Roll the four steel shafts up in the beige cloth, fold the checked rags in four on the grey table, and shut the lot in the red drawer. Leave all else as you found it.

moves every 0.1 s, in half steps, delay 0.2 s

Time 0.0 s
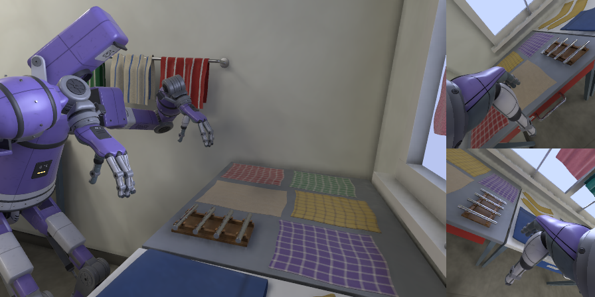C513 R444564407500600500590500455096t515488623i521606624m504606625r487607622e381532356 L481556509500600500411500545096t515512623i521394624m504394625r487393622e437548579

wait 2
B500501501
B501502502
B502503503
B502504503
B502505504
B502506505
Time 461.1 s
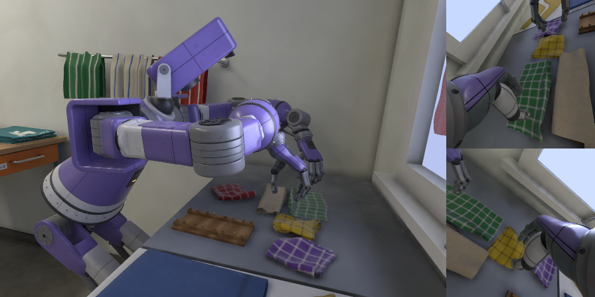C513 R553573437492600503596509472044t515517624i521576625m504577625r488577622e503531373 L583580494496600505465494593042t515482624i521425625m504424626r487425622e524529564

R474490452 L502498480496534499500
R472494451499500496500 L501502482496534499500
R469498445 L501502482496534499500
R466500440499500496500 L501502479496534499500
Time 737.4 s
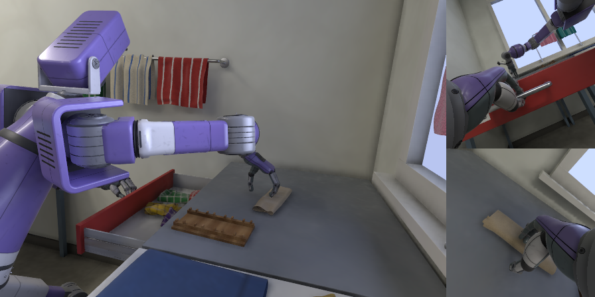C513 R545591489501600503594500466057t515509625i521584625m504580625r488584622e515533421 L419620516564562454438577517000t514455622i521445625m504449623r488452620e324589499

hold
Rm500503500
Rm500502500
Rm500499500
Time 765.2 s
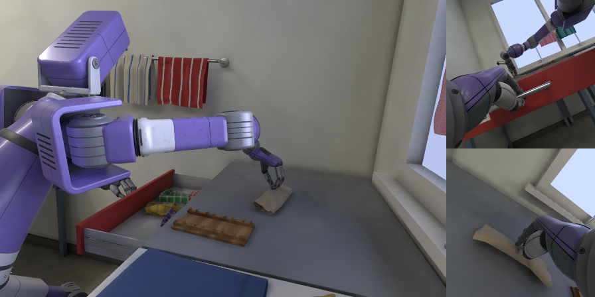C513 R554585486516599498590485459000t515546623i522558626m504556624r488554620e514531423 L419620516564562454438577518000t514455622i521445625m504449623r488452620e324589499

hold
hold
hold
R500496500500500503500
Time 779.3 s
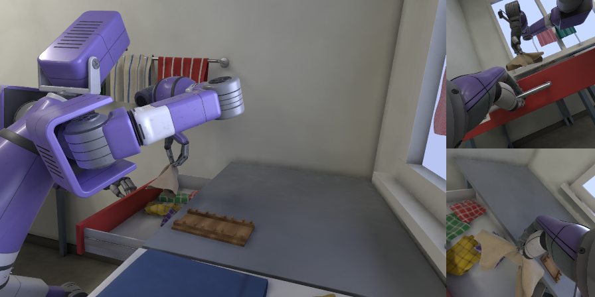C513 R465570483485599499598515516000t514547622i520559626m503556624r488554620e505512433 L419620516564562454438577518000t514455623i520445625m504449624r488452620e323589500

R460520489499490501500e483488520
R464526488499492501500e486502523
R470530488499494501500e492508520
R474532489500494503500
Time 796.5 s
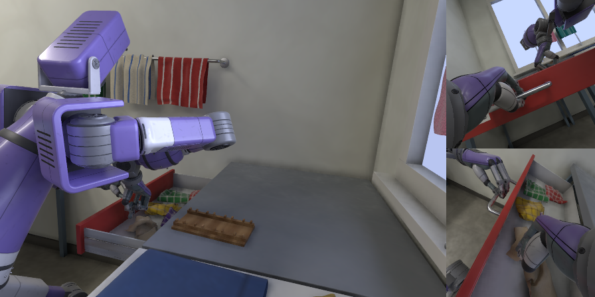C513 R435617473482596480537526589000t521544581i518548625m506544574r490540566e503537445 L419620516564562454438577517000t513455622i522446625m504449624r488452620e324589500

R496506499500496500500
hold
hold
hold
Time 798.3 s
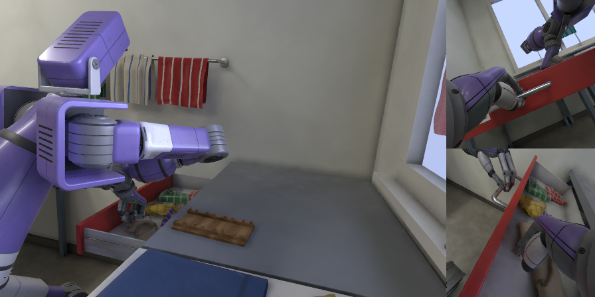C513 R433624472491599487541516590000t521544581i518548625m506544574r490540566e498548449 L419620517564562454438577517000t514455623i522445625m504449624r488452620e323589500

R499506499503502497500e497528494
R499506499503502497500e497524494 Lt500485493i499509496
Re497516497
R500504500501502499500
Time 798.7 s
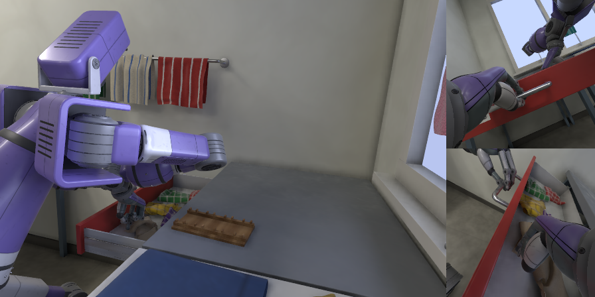C513 R433625471493599488542514590000t521544581i518548625m506544574r490540566e498553448 L419620517564562454438577517000t514455623i522445625m504449624r488452620e324589500

Ri500499500
R500504497
Ri499501500
hold
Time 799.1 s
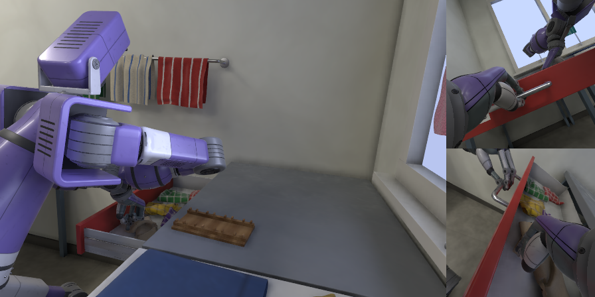C513 R433625472494599489543512589000t521544581i518547624m506544574r490540566e498554448 L419620517564562454438577517000t514455623i522445625m504449624r488452620e323589500

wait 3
Ri499503501
hold
Ri499504501 Lt501485494
R500502500
R499502501
R499502504
R500502506i499505502
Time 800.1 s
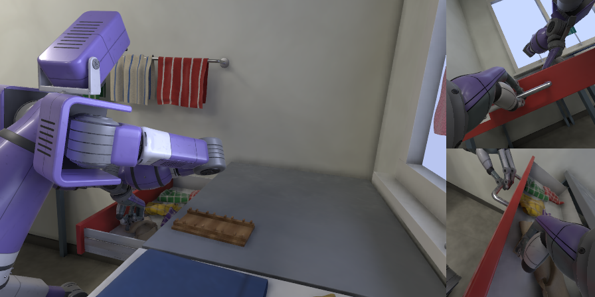C513 R433626471494599489543512589000t521543581i518545623m506544574r490540566e498554448 L419620517564562454438577517000t514455623i522445625m504449624r488452620e323589500

R500502508
R500502511501500499500
R499502513i498507502
R500502514
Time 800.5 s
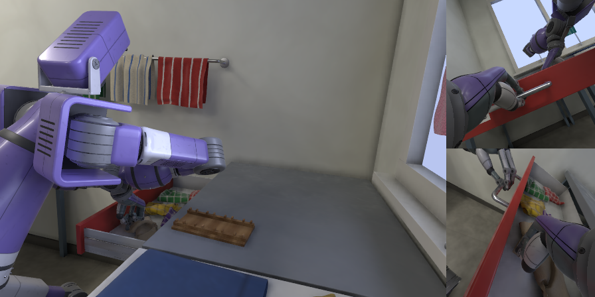C513 R433626473494599489543512589000t521543581i518545623m506544574r490540566e497554448 L419620517564562454438577517000t514455623i522445625m504449624r488452620e324589500

R500502514i498507502
R500504514i498507502
R500504514e499506499
R500502514i498508502e500512494
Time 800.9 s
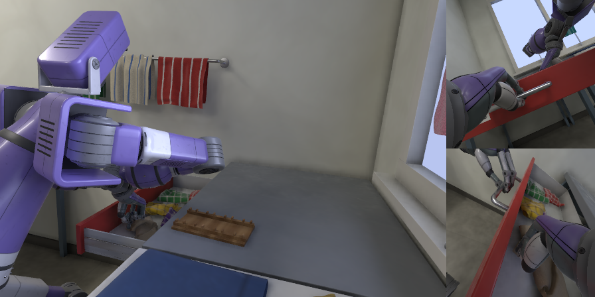C513 R433626475495599489543512589000t521543581i518545624m506544574r490540566e497554449 L419620517564562454438577517000t514455623i522445625m504449624r488452620e324589500

R500502514e500518492
R500504514i498509502e500516494
R500504514 Lt502485493
R500504514
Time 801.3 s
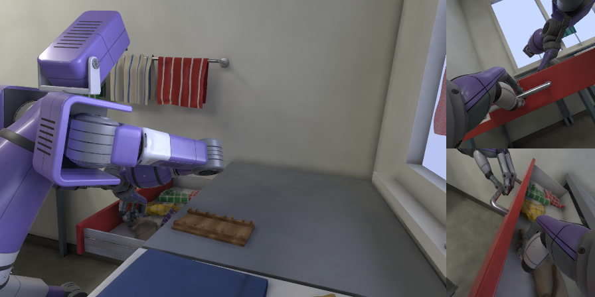C513 R433626478495599489543512589000t521544581i517546624m506544574r490540566e497556448 L419620517564562454438577517000t514455623i522445625m504449624r488452620e324589500

R500504514
R502504513i498510503
R502504513
R503504511i498511503
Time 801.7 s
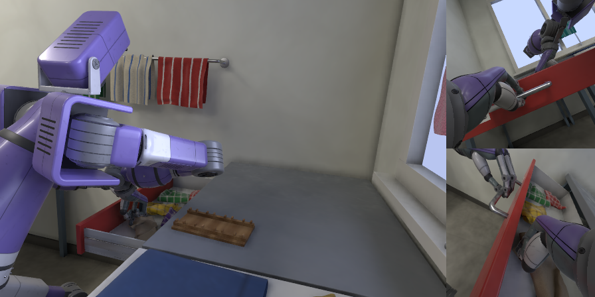C513 R433626481495599490543512589000t521544581i518546624m506544574r490540566e497556448 L419620517564562454438577517000t514455623i522445625m504449624r488452620e324589500

R502504510
R502504507i498511503
R500506506
hold
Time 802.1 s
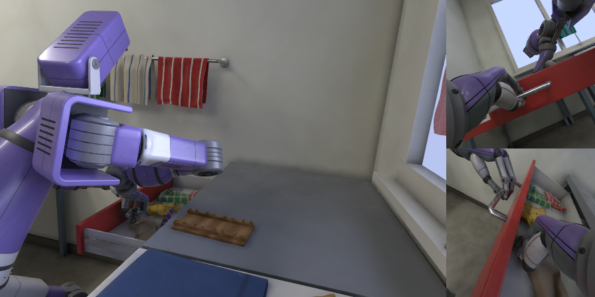C513 R434625483495599490543512590000t521544581i517548624m506544574r490540566e497556448 L419620517564562454438577517000t514455623i522445625m504449624r488452620e324589500

hold
hold
R501502501
R501500501
R500494500i498510502
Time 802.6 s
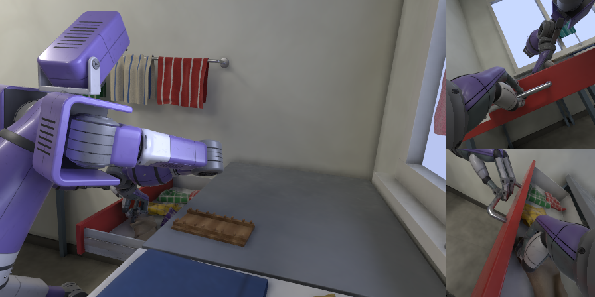C513 R434625483495599490543512589000t521544581i517548625m506544574r490540566e497556448 L419620517564562454438577517000t514455623i522445625m504449624r488452620e324589500

R500488500
R500480500i499502500
R500474500i501496499
R501468499i501495499e503476503
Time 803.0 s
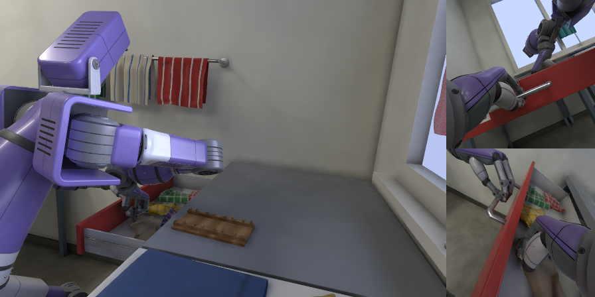C513 R434623483495599490543512589000t521544581i516553626m506544574r490540566e497555448 L419620517564562454438577517000t514455623i522445625m504449624r488452620e324589500

R504464499500502500500
R511460497499508501500i500499500
R518458495497512500500i500499500 Lt503484494i498509497
R525460494497516500500
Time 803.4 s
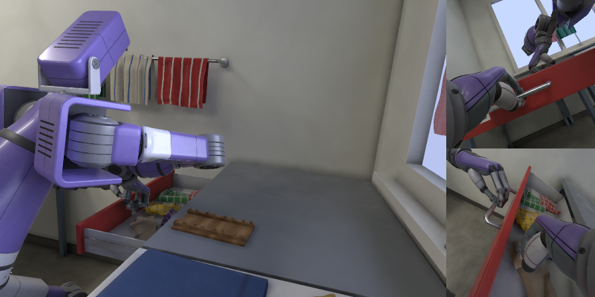C513 R435616483494599489545512588000t521544581i517549625m506544574r490540566e499550448 L419620517564562454438577517000t514455623i522445625m504449624r488452620e324589500

R530462492499520501500
R534464491499522501500e518474481
R535464492496522501500
R534464494496522501500
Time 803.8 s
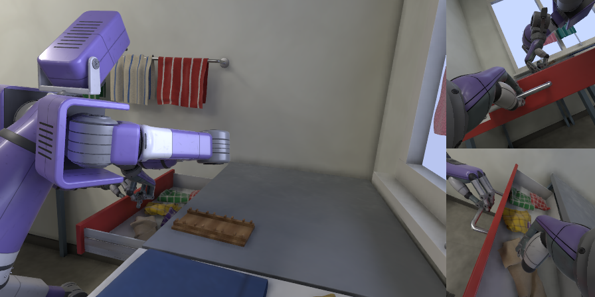C513 R441608482492599489556513582000t521544581i517548624m506544574r490540566e502546445 L419620517564562454438577518000t514455623i521445625m504449624r488452620e324589500

R534466494499522501500
R532470492499520501500
R530472492499518501500
R524476493497514500500
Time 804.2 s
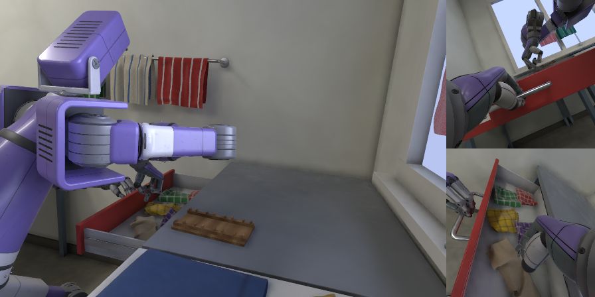C513 R447601480489599489568516572000t521544581i517548624m506544574r490540566e506542440 L419620517564562454438577518000t514455623i521445625m504449624r488452620e324589500

R520478494497512500500
R517484497499510501500
R514486497500510500500
R508492497
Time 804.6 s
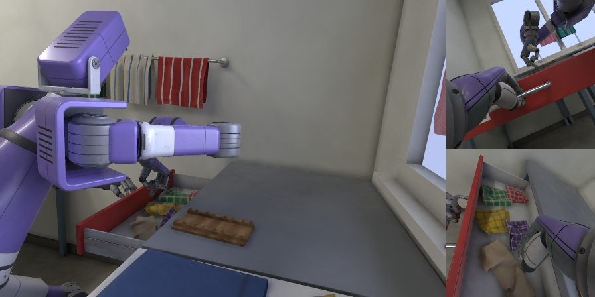C513 R452596479487599489574517565000t521544581i517548624m506544574r490540566e508539437 L419620517564562454438577518000t514455623i521445625m504449624r488452620e324589500

R506494500500504500500
hold
hold
hold
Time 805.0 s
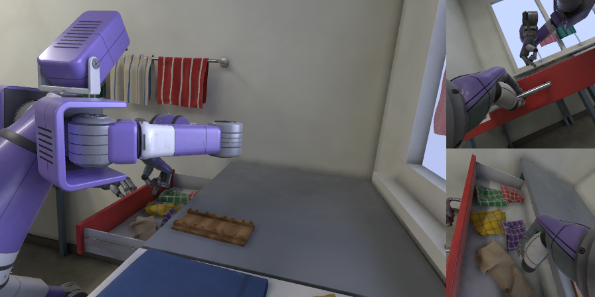C513 R453595479486599489576517562000t521544581i517548624m506544574r490540566e509539436 L419620517564562454438577518000t514455623i521445625m504449624r488452620e324589500

Rt500501502i500503501m500500501
Rt499500515i499517504m500501511r500499505
Rt497483537i500538504m499511532r500501524
Rt495454540i502548499m498541546r498527550
Rt496449526i504535498m498554538r498554549
Rt498462507i504522496m499544517r498563527 Lt502484492i500510496m500504498
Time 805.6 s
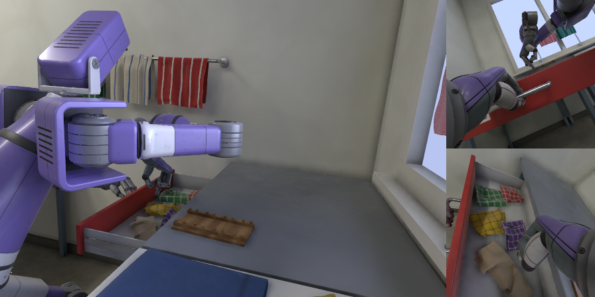C513 R453595479486599489576517563009t519537608i517575629m505548598r490539583e509539436 L419620517564562454438577518000t514455623i521445625m504449624r488452620e324589500

Rt499482498i502511497m500523502
Ri501506498m500512499r500518498
Rr500506499
hold
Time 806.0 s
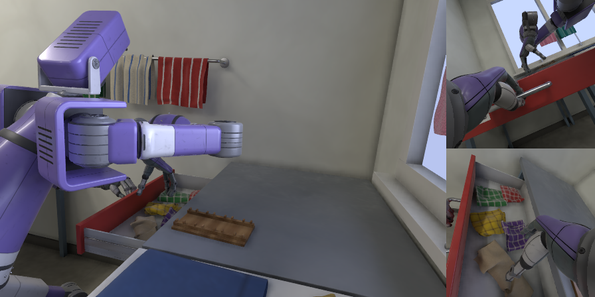C513 R453595479486599489576517563096t515490624i521605625m504600626r487603622e509539436 L419620517564562454438577518000t514455623i521445625m504450624r488452620e324589500

R501496499
R503494497
R506488497
R508482497
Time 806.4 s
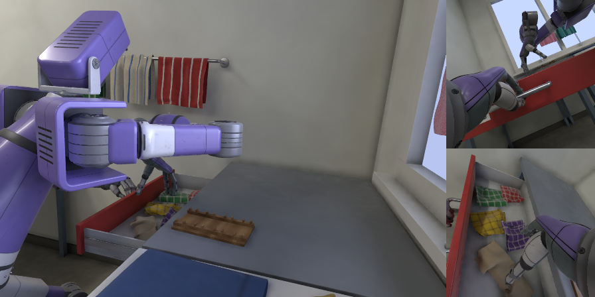C513 R454595479486599489576517563096t515488623i521602625m504606625r487607622e509538435 L419620517564562454438577517000t514455623i521445625m504450624r488452620e324589500

R513472496e504468487
R517464494501500499500e508446480
R521458493e509446473
R525452491500500497500e512454467
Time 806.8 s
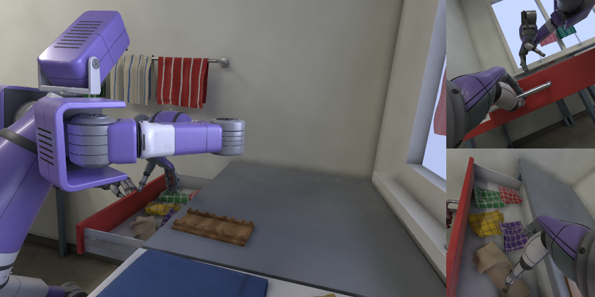C513 R456590478487599490576517563096t515488623i521602625m504606625r487607622e510532432 L419620517564562454438577517000t514455623i521445625m504450624r488452620e324589500

R532446490500500497500
R542442488503500497500
R551448482503500497500
R559452476
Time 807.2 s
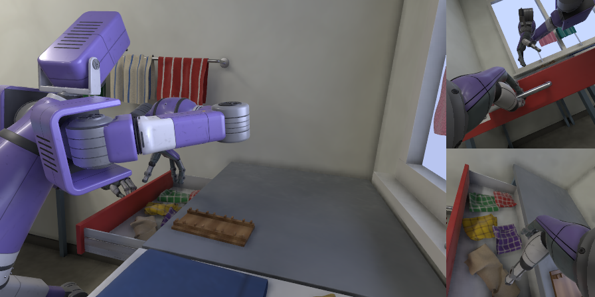C513 R462580476488599490576515563096t515488623i521602625m504606625r487607622e513524424 L419620517564562454438577517000t514455623i521445625m504450624r488452620e324589500

R563462475501500499500
R567470473501500499500
R570476471500500497500e511500411
R570478471500500497500
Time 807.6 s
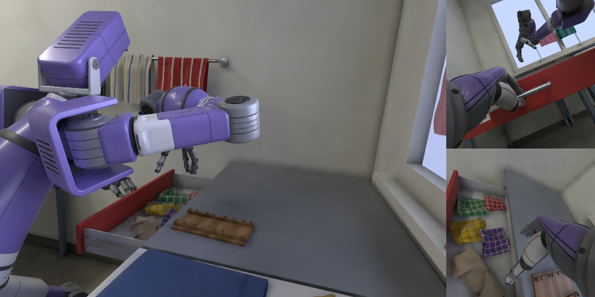C513 R474571472489599492577513563096t515488623i521602625m504606625r487607622e517523407 L419620517564562454438577517000t514455623i521445625m504450624r488452620e324589500

R573478470
R572478472503500497500
R573478470
R570478471
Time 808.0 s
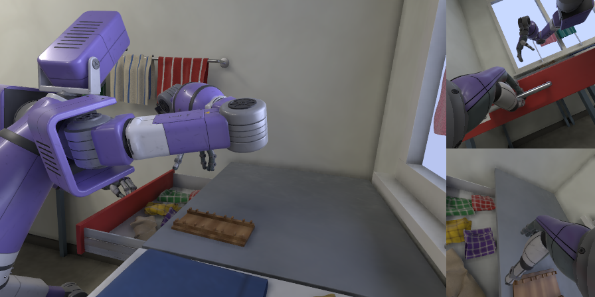C513 R489567466490599492577512563096t515488623i521602625m504606625r487607622e517525389 L419620517564562454438577517000t514455623i521445625m504450624r488452620e324589500

R566482472501502499500
R562482473
R553484476500500497500
R546486481500500497500
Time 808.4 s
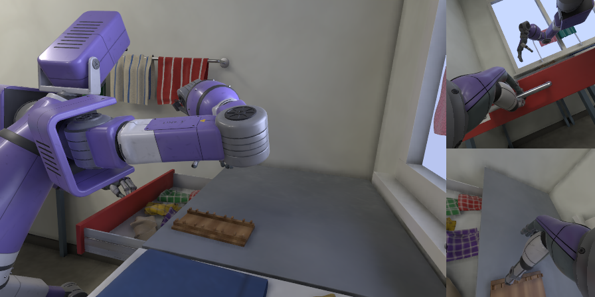C513 R503563460492599494577510563096t515488623i521602625m504606625r487607622e515528377 L419620517564562454438577517000t514455623i521445625m504450624r488452620e324589500

R539488485
R532490487501500499500
R524492490
R515496493
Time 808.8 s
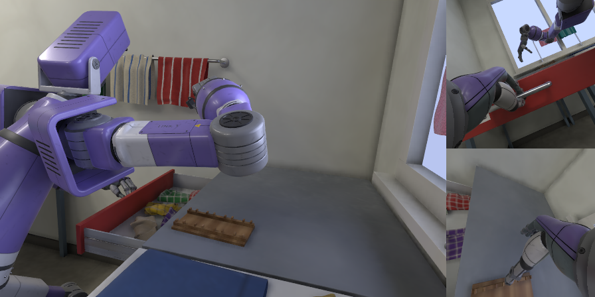C513 R512560456493600494577509563096t515488623i521602625m504606625r487607622e513529371 L419620517564562454438577517000t514455623i521445625m504450624r488452620e324589500

R510498496
hold
hold
hold
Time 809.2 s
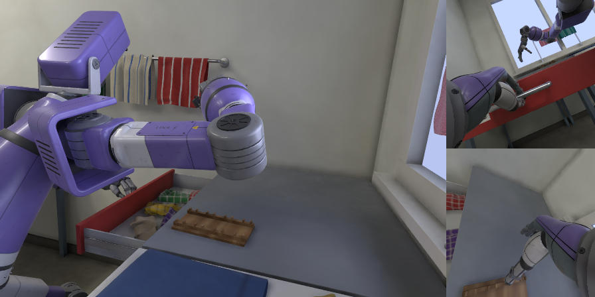C513 R516559455493600494577509563096t515488623i521602625m504606625r487607622e513529370 L419620517564562454438577517000t514455623i521445625m504450624r488452620e324589500

L501496499
L504496499
L508496497
L515496495t503483493i499508497
L523496494i499509497
L527496492
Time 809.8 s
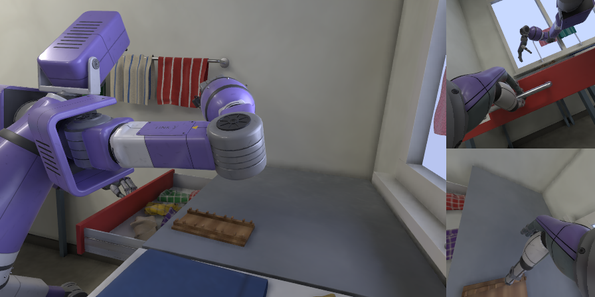C513 R515559455493600494577509563096t515488623i521602625m504606625r487607622e513529370 L420620516564562454438577517000t514455623i521447624m504450624r488452620e324590500

L531496491
L535496489
L539496488
L545496488
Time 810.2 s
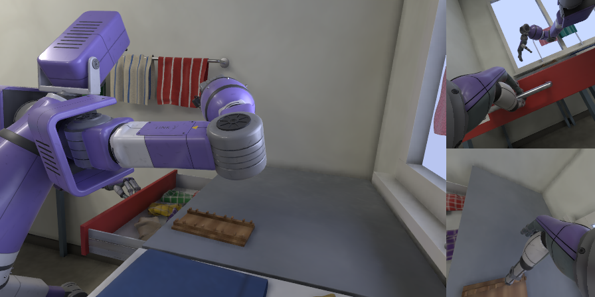C513 R515559455493600494577509563096t515488623i521602625m504606625r487607622e513529370 L425620515564562454438577518000t514456623i521448625m504450624r488452620e327592500

L549496486
L553496485
L555494484
L556494485
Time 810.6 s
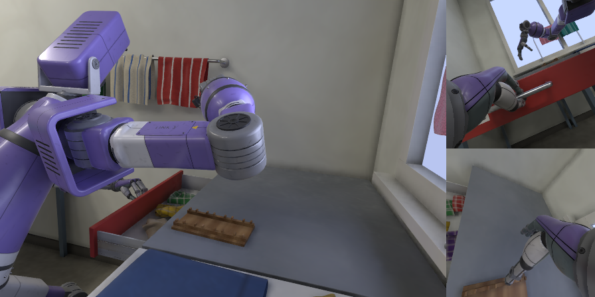C513 R515559455493600494577509563096t515488623i521602625m504606625r487607622e513529370 L434620512564562454438577518000t514456623i521448625m504450624r488452620e333595500

L553494485e533510509
L556494485e534508511
L553494485
L552494486
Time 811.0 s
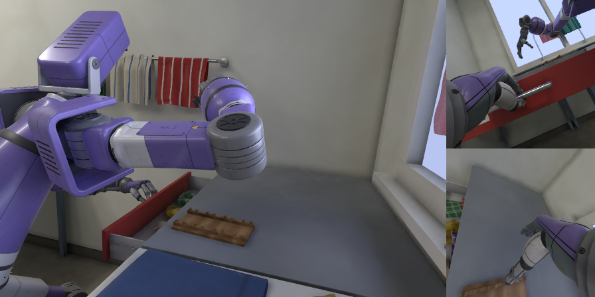C513 R515559455493600494577509563096t515488623i521602625m504606625r487607622e513529370 L444620509563562453438577518000t514456623i521448625m504450624r488452620e340598502

L548494488
L548494488
L546494486
L545494488
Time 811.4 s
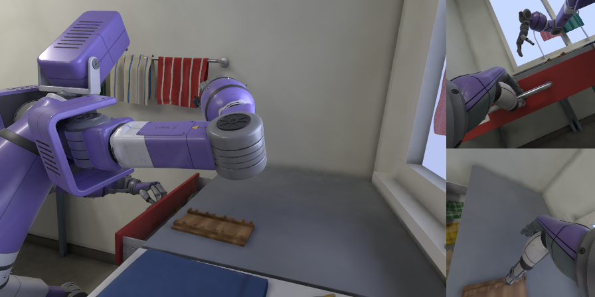C513 R515559455493600494577509563096t515488623i521602625m504606625r487607622e513529370 L454620507563562453438577518000t514456623i521448624m504450624r488452620e347600502

L542494488
L541494489
L541494489
L538494489
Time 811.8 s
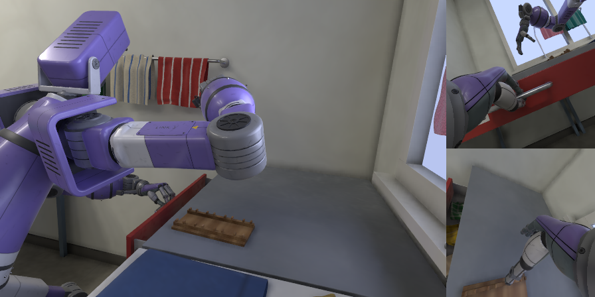C513 R515559455493600494577509563096t515488623i521602625m504606625r487607622e513529370 L462620504564562453438577518000t514456623i521448624m504450624r488452620e354602502

L535494489e526498508
L534494491
L532492492
L531492491
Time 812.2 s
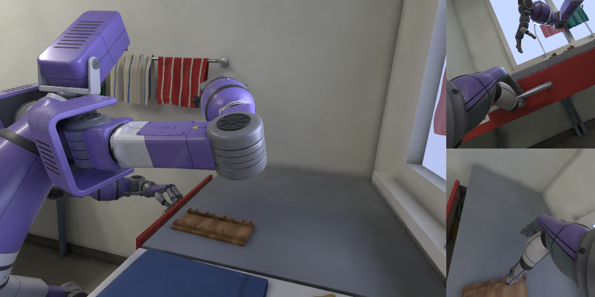C513 R515559455493600494577509563096t515488623i521602625m504606625r487607622e513529370 L469620502563562453438577518000t514456623i521448624m504450624r488452620e359602503

L530492492
L528494494
L525494494
L525492494t503482493
